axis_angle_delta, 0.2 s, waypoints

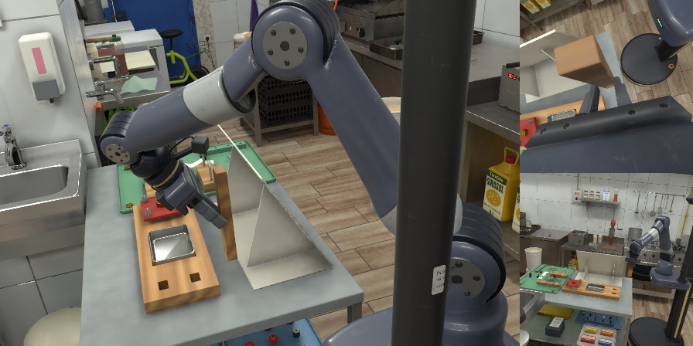R 392 264 1095, -1 -58 -82, -100 5 -2, 29. Base. Camera -389 413 1556, 86 -27 -43, -33 -94 -8

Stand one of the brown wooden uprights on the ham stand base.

position: 2.5 1.6 -1.6; rotation: -0.07 -0.06 -1.00 0.5; gripper: 0.0
base: 0.0 0.0 0.0
